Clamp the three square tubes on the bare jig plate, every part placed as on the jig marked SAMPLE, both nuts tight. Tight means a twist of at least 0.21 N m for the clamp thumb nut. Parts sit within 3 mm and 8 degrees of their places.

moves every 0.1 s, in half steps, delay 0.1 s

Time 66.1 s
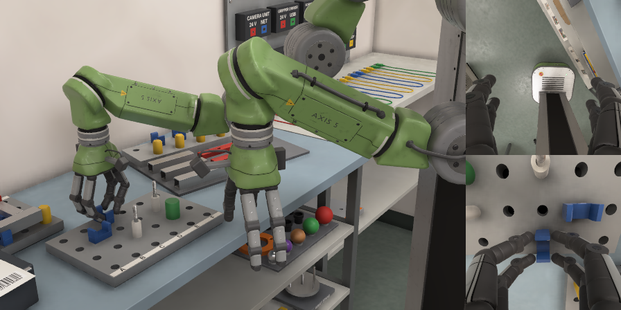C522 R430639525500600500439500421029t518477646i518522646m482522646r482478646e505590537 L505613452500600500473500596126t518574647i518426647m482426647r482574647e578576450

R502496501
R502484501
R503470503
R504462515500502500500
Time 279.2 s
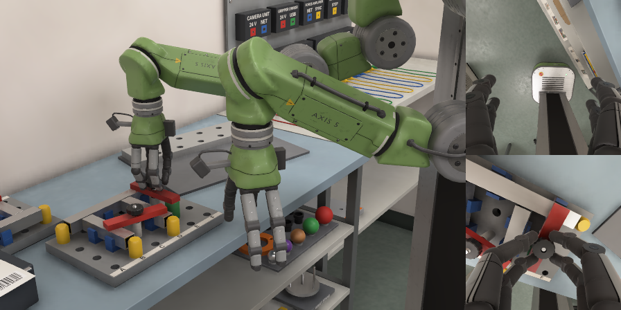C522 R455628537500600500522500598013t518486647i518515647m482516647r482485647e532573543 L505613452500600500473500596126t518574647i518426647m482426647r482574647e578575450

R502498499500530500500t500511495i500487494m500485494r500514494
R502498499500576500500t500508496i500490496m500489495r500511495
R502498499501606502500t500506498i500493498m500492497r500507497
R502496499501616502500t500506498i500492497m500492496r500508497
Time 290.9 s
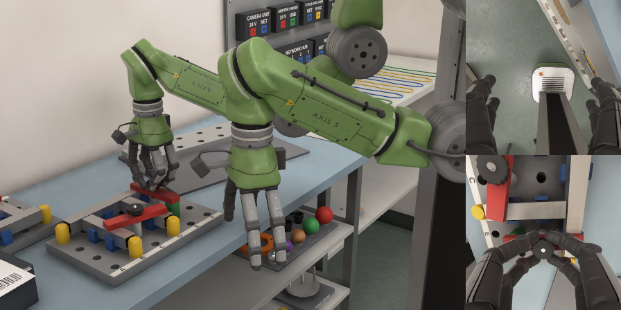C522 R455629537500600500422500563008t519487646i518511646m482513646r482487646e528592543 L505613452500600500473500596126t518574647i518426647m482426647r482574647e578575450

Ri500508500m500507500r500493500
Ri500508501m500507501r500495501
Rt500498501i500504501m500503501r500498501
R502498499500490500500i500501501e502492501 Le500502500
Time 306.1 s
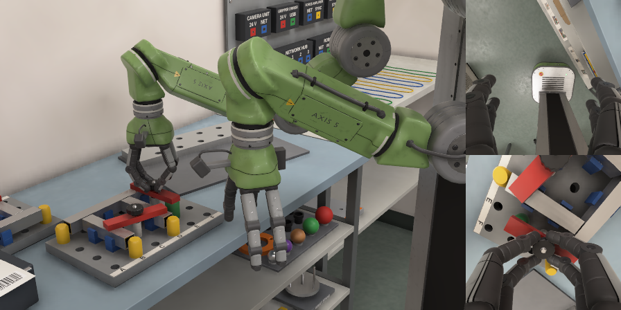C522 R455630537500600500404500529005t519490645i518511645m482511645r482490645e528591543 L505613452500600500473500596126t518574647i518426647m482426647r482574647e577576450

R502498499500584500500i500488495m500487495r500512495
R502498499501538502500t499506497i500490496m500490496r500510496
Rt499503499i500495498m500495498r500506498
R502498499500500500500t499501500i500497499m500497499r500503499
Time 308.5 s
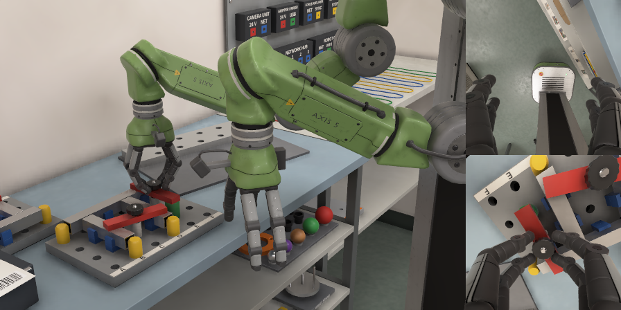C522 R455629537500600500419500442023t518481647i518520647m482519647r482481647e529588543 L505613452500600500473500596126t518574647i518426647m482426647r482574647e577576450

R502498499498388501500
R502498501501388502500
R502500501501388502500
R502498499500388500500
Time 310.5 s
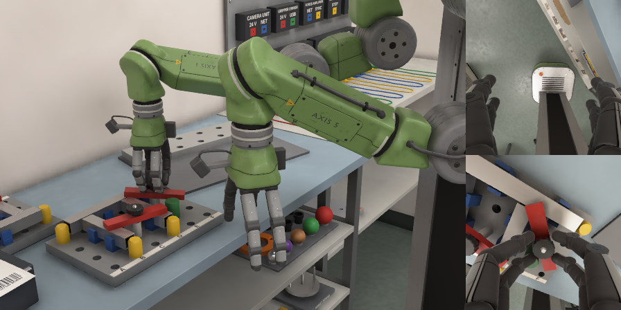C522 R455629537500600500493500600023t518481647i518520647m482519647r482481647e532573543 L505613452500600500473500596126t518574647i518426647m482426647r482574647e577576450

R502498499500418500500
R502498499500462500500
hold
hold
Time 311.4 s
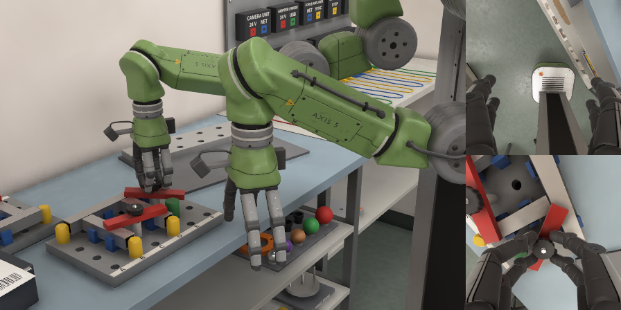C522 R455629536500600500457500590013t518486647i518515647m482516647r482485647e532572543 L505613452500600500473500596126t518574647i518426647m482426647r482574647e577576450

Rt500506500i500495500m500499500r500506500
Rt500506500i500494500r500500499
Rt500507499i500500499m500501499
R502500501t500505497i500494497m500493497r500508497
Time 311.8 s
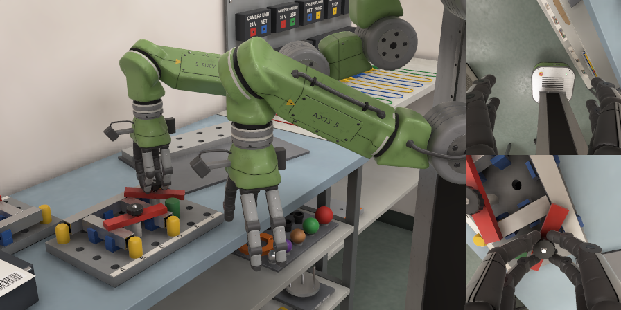C522 R455629536500600500457500590006t519491648i518512648m482515647r482488647e532572543 L505613452500600500473500596126t518574647i518426647m482426647r482574647e577576450

Rt500508495i500488494m500486495r500515495
R502498501500510500500t500509495i500485494m500484494r500516494
R502498501500552500500m500486495
R502498501501594502500i500487495
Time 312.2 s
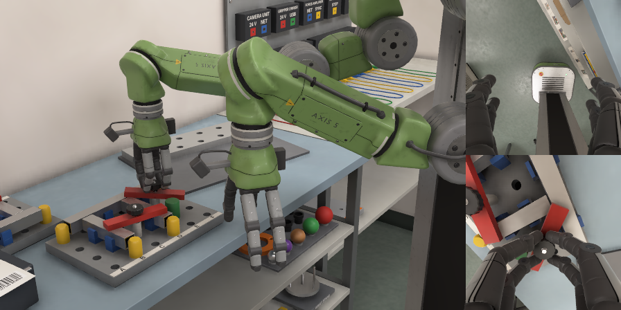C522 R455630536500600500464500593002t519493646i518510646m482512646r482491646e532573543 L505613452500600500473500596126t518574647i518426647m482426647r482574647e577576450

R502496501501612502500i500487494m500487495r500514494
R502496501500614500500t499510496i500485494m500486494r500516493
R502496501500614500500t499511495i500483492m500484493r500518492
R502496501500616500500t499512494m500483492r500519491
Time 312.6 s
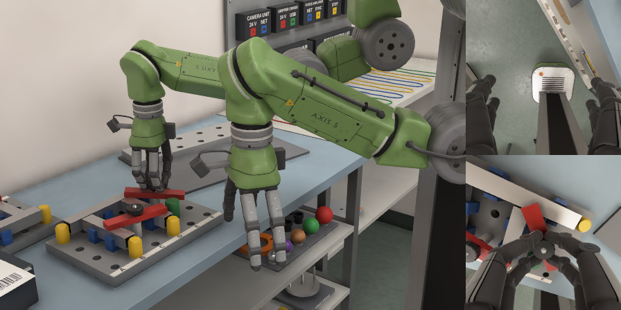C522 R455630537500600500543500590001t519493646i518510646m482511646r482491646e532577543 L505613452500600500473500596126t518574647i518426647m482426647r482574647e578576450

R502496499501616502500
R502496499502616501500
R502496499502616499500
R502496499500616500500
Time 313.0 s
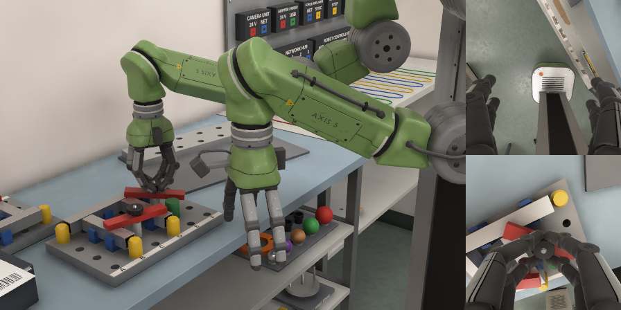C522 R455630537500600501597500526000t520493646i518509646m482510646r482491646e531581543 L505613452500600500473500596126t518574647i518426647m482426647r482574647e578576450

R502496499500614500500
R502496499500614500500
R502496499500616500500
R502496499500616500500
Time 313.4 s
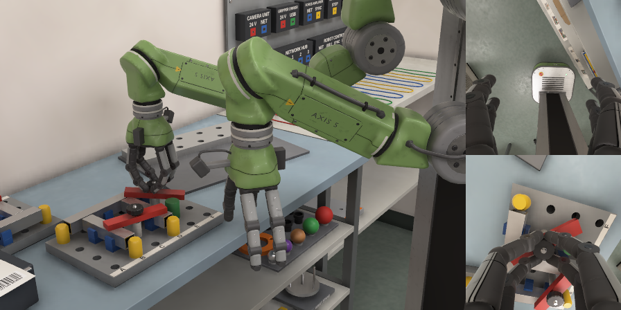C522 R455630537500600500583500444000t520493646i518509646m482511646r482492646e530585543 L505613452500600500473500596126t518574647i518426647m482426647r482574647e578576450

R502496499500616500500t499510495i500486493m500485493r500515492
R502496499500616500500t499509495i500485492m500483492r500517491
R502494499499616498500r500516492
R502492499499618498500t498510495i500489494
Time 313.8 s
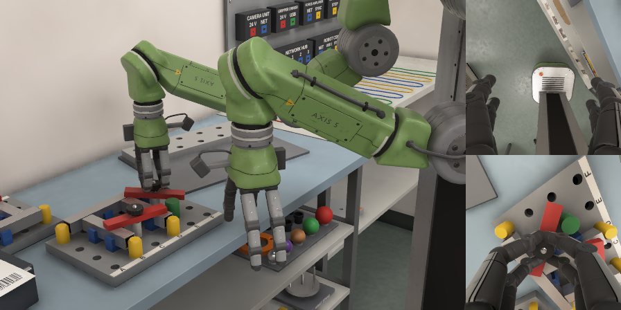C522 R455630537500600500515500401000t520494645i518501643m482510645r482499643e529589543 L505613452500600500473500596126t518574647i518426647m482426647r482574647e578576450

R502490499502622499500r500508496e494504500
R502490499502622501500e496500499
R500492500500628500500t499517492i500496495m500477491e496498499
R500500506498628499500t500519492i500497497r500500497e496500501
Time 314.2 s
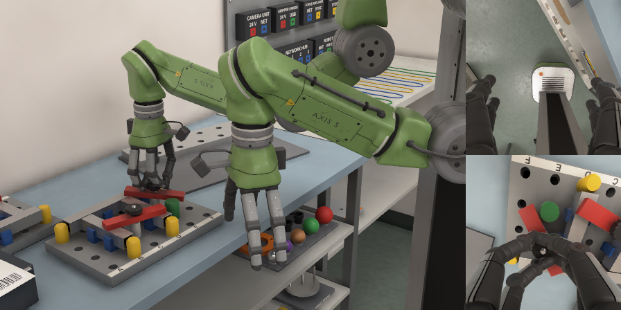C522 R455629535499600501437500422000t519488647i518496641m482517647r482510641e528589543 L505613452500600500473500596126t518574647i518426647m482426647r482574647e578576450

R503506512498626499500t500515494
R507508511498612499500e501506502
R506510509498568499500r500504499e501500502
hold
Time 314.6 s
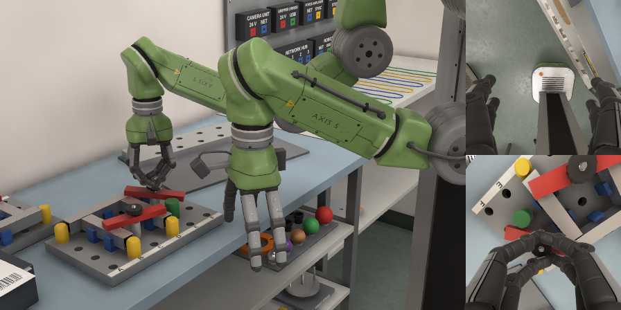C522 R455628536499600500400499493000t519493647i518501642m482514647r482505640e528590543 L505613452500600500473500596126t518574647i518426647m482426647r482574647e578576450

hold
hold
R505512505499542496500r500505498
R506512507499584496500
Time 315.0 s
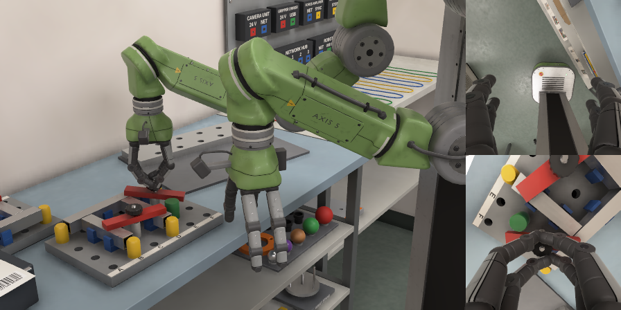C522 R455628536499600500400499501000t519492647i518501643m482514647r482505640e528590543 L505613452500600500473500596126t518574647i518426647m482426647r482574647e577576450

R506512507499600498500
R507510504501594498500
R507510504501558498500
R507508504499522498500
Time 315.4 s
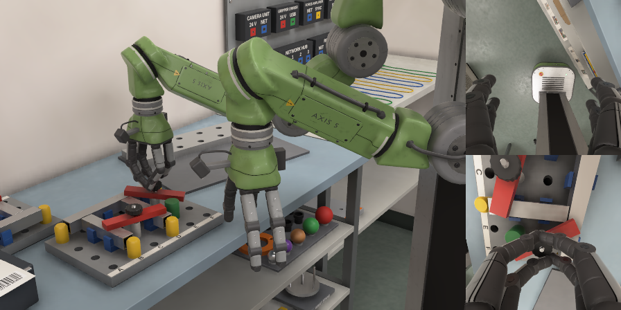C522 R455628536499600500423499564000t519494647i518501642m482514647r482506639e527592543 L505613452500600500473500596126t518574647i518426647m482426647r482574647e578576450

hold
hold
R509510502
Rt499507495i500497498m500485493r500497502
Rt499497498i500508502m500496497r500485505e504490501
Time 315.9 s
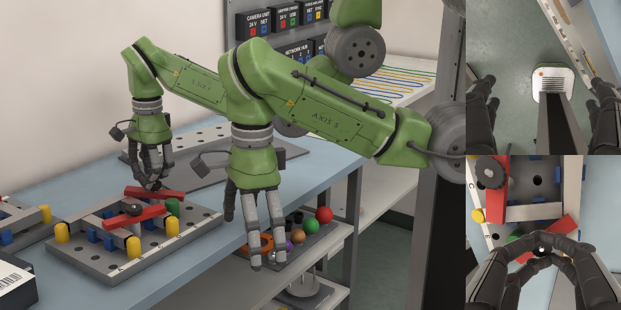C522 R455628536499600500426499567000t519492647i518502642m482514647r482505639e527593543 L505613452500600500473500596126t518574647i518426647m482426647r482574647e578576450

Rt499490499i500517504m500504499r500477507
Rt499490500i500517505m500505500r500475508
Rt500491501i500516504r500472509
Ri500506501r500471509
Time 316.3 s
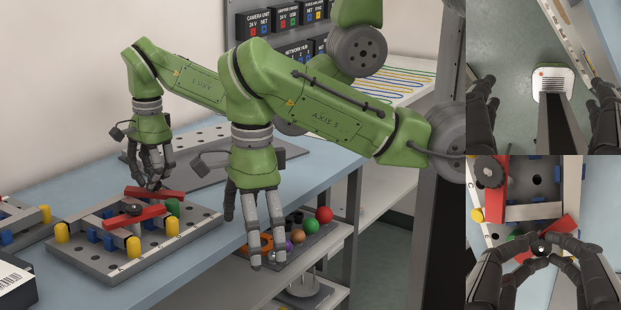C522 R455628537499600500426499567017t518483646i518516646m482517646r482498639e528592543 L505613452500600500473500596126t518574647i518426647m482426647r482574647e578576450

Rt500499500r500469509
R508512498499492498500r500467509
R508512498499454498500r500466509
R510514497499414498500r500465509
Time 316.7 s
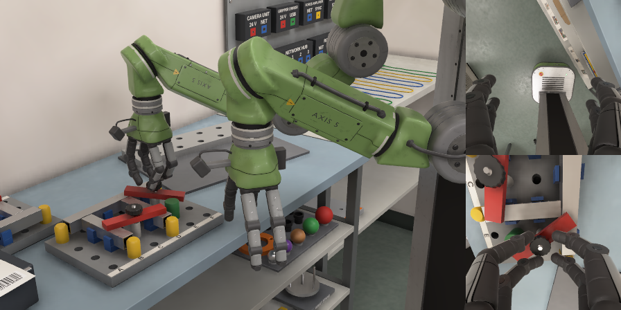C522 R454627537499600500422499563023t518481646i518520647m482519647r482490641e527591543 L505613452500600500473500596126t518574647i518426647m482426647r482574647e577576450

R512514497499396498500r500465509
R512516499499392496500r500466508
R511518503499390496500r500468507
R508516506499390498500r500485503
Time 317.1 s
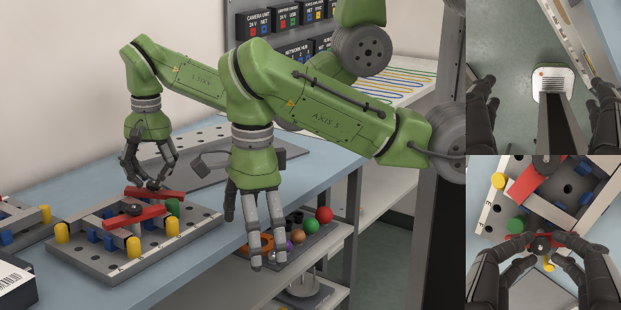C522 R455628536501600500400501493023t518481646i518520647m482519647r482465650e528589543 L505613452500600500473500596126t518574647i518426647m482426647r482574647e578576450

R503502503498392501500r500516498
R504500499498392501500r500524497
R504498499500394500500r500520497
R502498499500394500500
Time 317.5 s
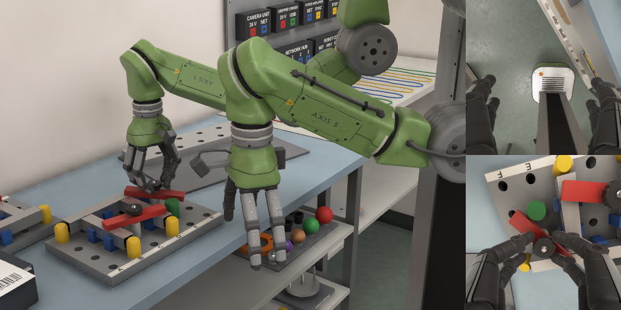C522 R455629537501600500436500423023t518481646i518520647m482519647r482474649e529586543 L505613452500600500473500596126t518574647i518426647m482426647r482574647e578576450

R502500499500394500500
R502498499498402501500r500502499
R502498499500438500500
R502498499501478502500
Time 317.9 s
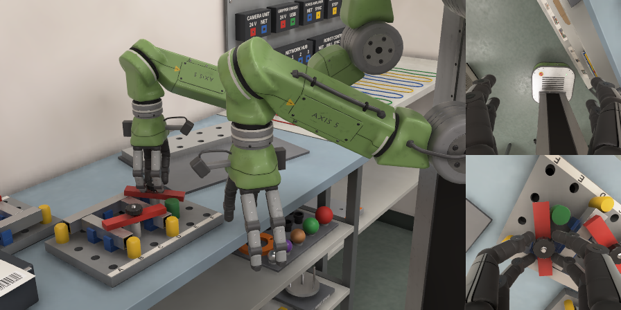C522 R455629537501600500504500400023t518481646i518520647m482519647r482481647e530583543 L505613452500600500473500596126t518574647i518426647m482426647r482574647e577576450

hold
R502500501500500500500
R502500501
hold
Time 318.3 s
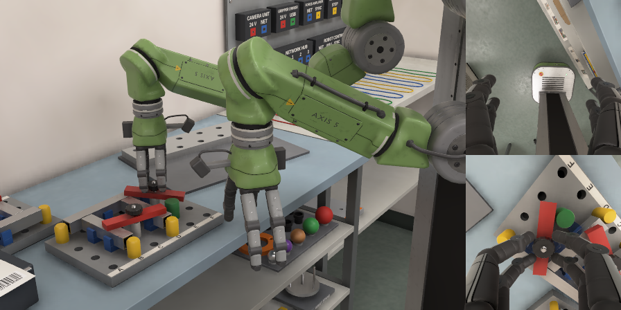C522 R455629537500600500509500400023t518481646i518520647m482519647r482481647e530583543 L505613452500600500473500596126t518574647i518426647m482426647r482574647e577576450

Rt500502500i500497500m500497500r500503500
Rt500505500i500495500m500494500r500505500
hold
Rt500505500i500495500m500494500r500505500
Rt500505500i500495500m500494500r500505500
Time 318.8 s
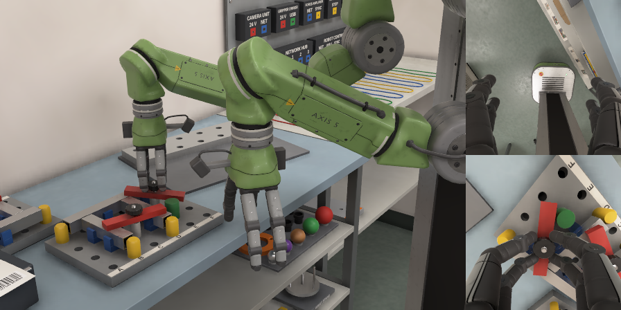C522 R455629537501600500508500400014t518486646i518515647m482514647r482486647e530583543 L505613452500600500473500596126t518574647i518426647m482426647r482574647e577576450

Ri500495500m500499499r500505500
Rt501500500i500499500m500497499r500501500
Rt500504498i500492497m500490496r500507497
Rt500508496i500486494m500483493r500513494
Rt500510495i500484492m500482492r500516492
R502498501500506500500t500510496i500485493m500482492r500516493
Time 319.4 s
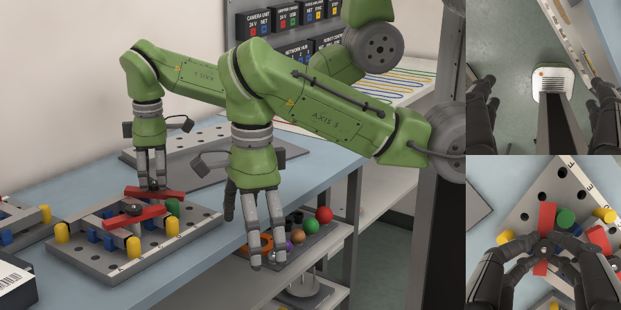C522 R455629537501600500508500400006t519489646i518511646m482511646r482490646e530583543 L505613452500600500473500596126t518574647i518426647m482426647r482574647e578576450

R502496501500540500500t500510496i500485493m500482492r500516493
R502496501500574500500r500515493
R502496501500592500500i500486493m500482491
R502496501500596500500t499509496i500485493m500482492r500514493
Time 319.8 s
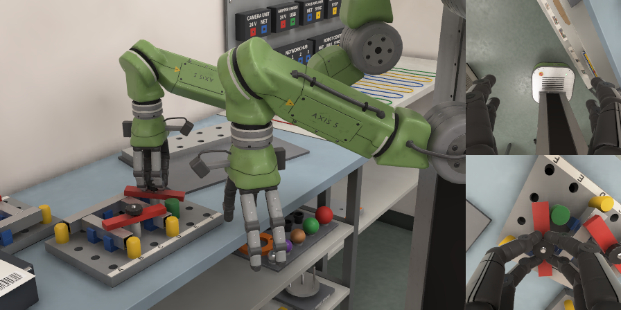C522 R455629536501600500474500404003t520491645i518510645m482507646r482494645e530586543 L505613452500600500473500596126t518574647i518426647m482426647r482574647e578576450

R504496501501598502500
R502496501501592502500
R502494501500560500500
R504494501498532499500t498511495i500489495r500509495
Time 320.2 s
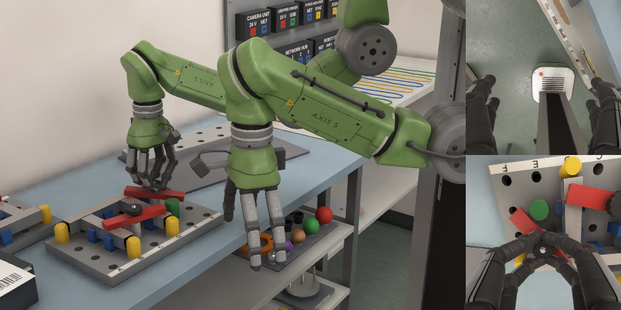C522 R455630537499600501424500435000t520491645i518503643m482507646r482499643e530589543 L505613452500600500473500596126t518574647i518426647m482426647r482574647e578576450

Re494476502
hold
R505494503492524494500
hold
